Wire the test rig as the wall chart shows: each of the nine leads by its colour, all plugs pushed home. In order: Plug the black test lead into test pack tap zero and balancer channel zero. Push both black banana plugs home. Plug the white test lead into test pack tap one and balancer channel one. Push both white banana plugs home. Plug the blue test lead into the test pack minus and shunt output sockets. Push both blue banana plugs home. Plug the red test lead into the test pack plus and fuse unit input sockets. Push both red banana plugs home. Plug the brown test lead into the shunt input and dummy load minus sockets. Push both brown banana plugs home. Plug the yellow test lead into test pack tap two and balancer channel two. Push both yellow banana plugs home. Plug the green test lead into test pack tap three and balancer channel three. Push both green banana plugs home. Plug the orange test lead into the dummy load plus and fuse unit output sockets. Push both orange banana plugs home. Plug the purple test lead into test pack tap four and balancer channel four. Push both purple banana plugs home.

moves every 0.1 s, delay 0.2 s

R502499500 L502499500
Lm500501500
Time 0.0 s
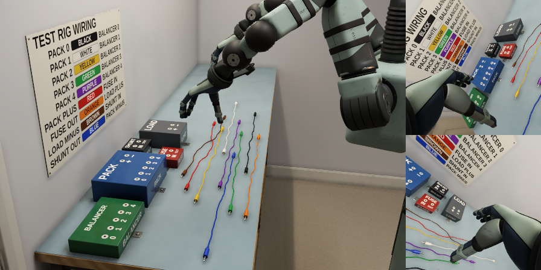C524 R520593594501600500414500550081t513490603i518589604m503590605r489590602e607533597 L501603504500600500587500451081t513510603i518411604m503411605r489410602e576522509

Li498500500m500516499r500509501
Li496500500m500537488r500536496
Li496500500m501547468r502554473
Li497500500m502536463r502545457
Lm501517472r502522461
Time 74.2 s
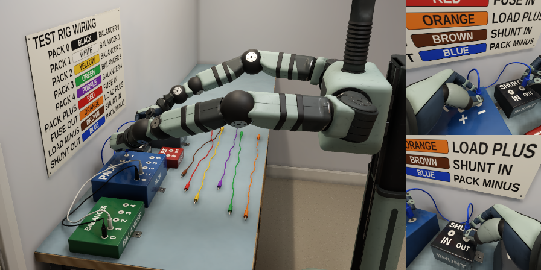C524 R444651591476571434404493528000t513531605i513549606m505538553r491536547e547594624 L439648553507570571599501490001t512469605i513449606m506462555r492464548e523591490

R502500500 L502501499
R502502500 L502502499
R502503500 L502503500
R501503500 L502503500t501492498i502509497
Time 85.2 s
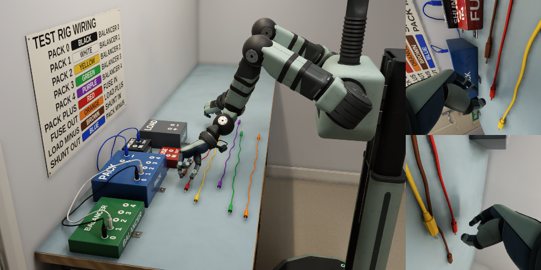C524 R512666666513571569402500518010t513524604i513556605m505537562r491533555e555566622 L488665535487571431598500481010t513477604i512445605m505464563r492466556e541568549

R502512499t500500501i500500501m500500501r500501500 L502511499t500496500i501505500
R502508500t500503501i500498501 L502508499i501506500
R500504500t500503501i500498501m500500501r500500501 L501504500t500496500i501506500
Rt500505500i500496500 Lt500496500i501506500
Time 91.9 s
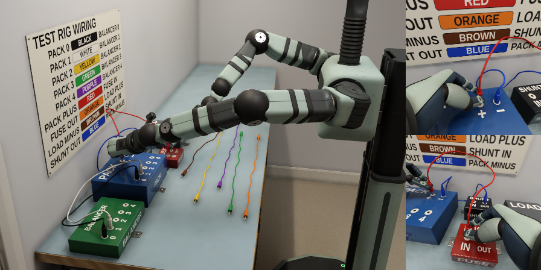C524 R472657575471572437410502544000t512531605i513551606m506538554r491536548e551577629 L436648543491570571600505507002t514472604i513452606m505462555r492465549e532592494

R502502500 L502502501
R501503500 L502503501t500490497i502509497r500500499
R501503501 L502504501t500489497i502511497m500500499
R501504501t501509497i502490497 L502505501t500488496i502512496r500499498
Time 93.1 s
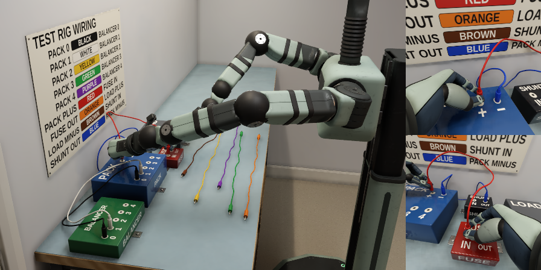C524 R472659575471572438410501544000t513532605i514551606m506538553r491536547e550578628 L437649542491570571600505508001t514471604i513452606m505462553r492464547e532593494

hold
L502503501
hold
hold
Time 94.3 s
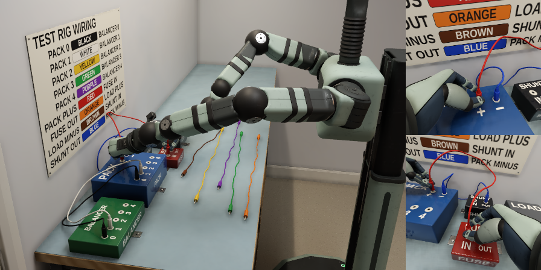C524 R472658574472576442410501544003t512530605i513553606m506538553r491536547e551577626 L437649544492575566600504507004t513473605i513450607m505462553r492464547e531591496

R497493489514500495500t500492499i499506499m500498504r500499504e501505472 L503491514485500497500t500507500m500500504r500502505
R497498490512500495500i500504500m500498505r500499504e499511476 L503496513486499497500t500505500m500501503r500502506
R499507494507500497500i500501500m500500506r500499505e496516487 L502506508490499498500t500501500m500501506r500501505
R500514498503500499500r500499504e494520498 L501513504m500500504r500500504
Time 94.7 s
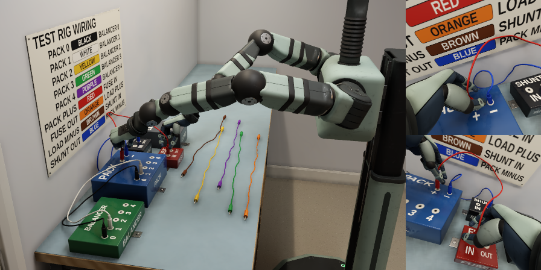C524 R470655570479588457410500544011t512523604i513557605m506536556r491535550e552575615 L438645549496587549600501507012t513478605i512444605m505463555r492465550e531582505

R501518500m500501504r500499504e494520501 L502517502m500499505
R502518500i500499500m499501504e496516499 L503518502i500501500m500499505
R502516499e497514499 L503517501
R502516499m499501505e497514501 L503517500m499499505
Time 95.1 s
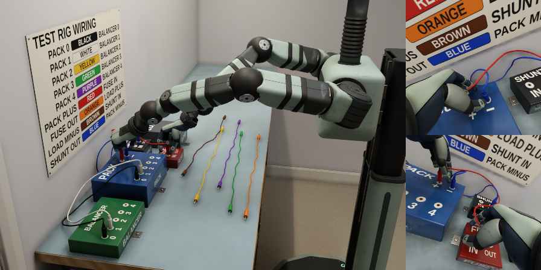C524 R470660569480590461410499544013t512521604i513558605m506536559r492534555e550582612 L438649550496590543600501508013t513478605i512442605m506463559r492466555e529583511

Re497511500 L502517500m499499506
Rm500501507 L501516500r500501501
Lm500500506
R501513499m500501508
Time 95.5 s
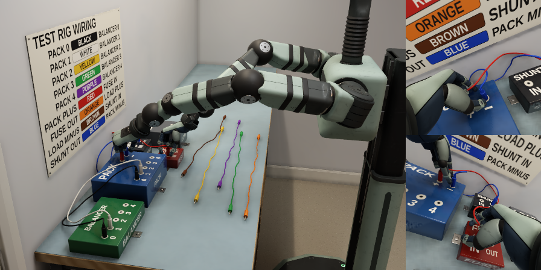C524 R470661569479590461410498544013t512521604i513557605m505536559r492534556e550584612 L438651551495590543600502508013t513478605i512443605m505463562r492466555e529585511

Lr499500501
R502511499m500502508 L501509500
R502500500m500502508 L500498499
R501486501m500502509 L500484498
R500467502m500502507 L500466499
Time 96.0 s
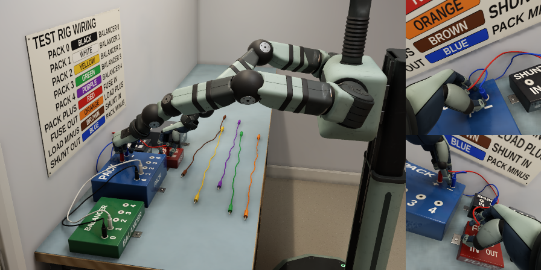C524 R470660569480590462410499544013t512521604i513557605m505536562r492534556e550583612 L438650550496590543600501508012t513478605i512443605m505464564r491466556e529584511

R501452501 L502452500r501500500
R504449501 L504450500m500500499
R504457501m500499498 L505458500
R502475501m500498494 L502476501
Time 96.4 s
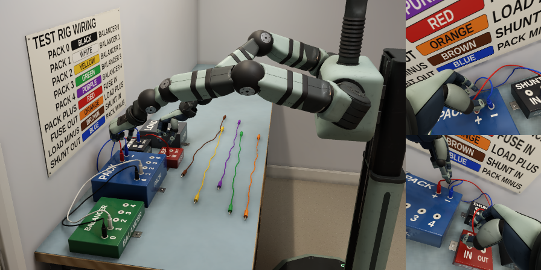C524 R470645569481590461410500544014t512521604i513557606m505538569r492534556e553572615 L437634550497590543600500508013t513478605i512443605m505463566r492466556e532575510

R500491500m500499497 L501492501m500500498
Rm500499498
Rm500500498 L501500500
Rm500500498 Lm500500499
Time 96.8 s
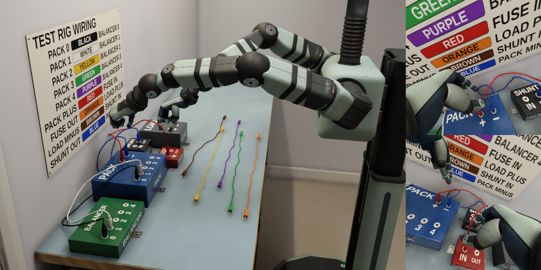C524 R470638569481590461410500544013t512521604i513557606m505536565r492534556e555569615 L438628550497590544600500508012t513478605i513443605m505464564r492466556e533572511

Lm500500499
R503499501
L503499501
R502499501
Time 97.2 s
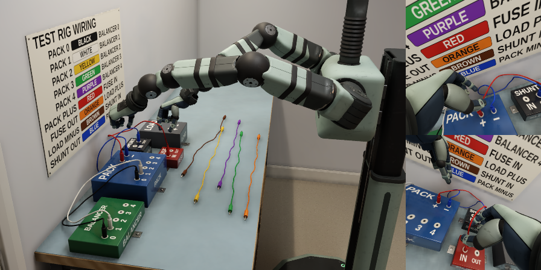C524 R470638569481590461410500544013t512521604i513557606m505537563r492534556e555569615 L438628550497590544600500508012t513478605i513443605m505463563r492466556e533572511

hold
hold
R509501517504499498500 L509502502495502501500
R517503534509498496500i500499499 L516506504490503501500
R524504547514498495500 L523507507486504502500
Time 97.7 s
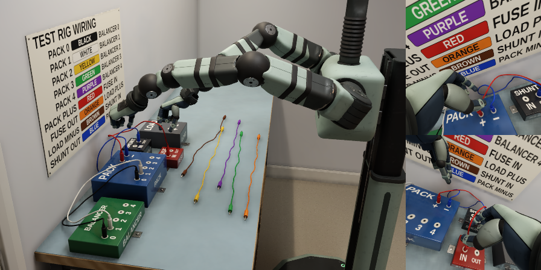C524 R470638569481590461410500544013t512521604i513557606m505537563r492534556e555569615 L438628550497590544600500508012t513478605i513443605m505463563r492466556e533572511

R527505553516498495500i500501500e508485522 L526508508483504502500e506486508
R528506556517498494500 L527510506482504502500e506487511
R528507557517497494500 L527511506482505502500
R528507557517497493500 L527512506482505502500
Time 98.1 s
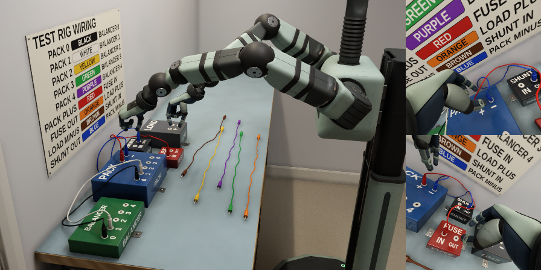C524 R479640586487596477409498541013t512521604i513556605m505537563r492534556e558562623 L446632551497596527600503502012t513478605i513443605m505463563r492466556e536565512

R528507557517498493500 L528512506482505502500
R528507557517498494500 L528512506482504502500
R528507557517497494500 L528511506482504502500
R528508557517497494500 L528512506481504502500
